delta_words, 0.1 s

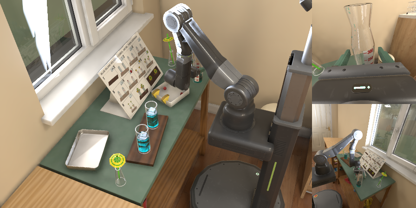R 175 1104 1535, 68 17 71, 72 0 -69, 86. Base. Camera 1220, -4 67 74, 100 6 0

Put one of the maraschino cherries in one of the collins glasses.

R left 22 up 6 near 22 tipaway 0 B500500500
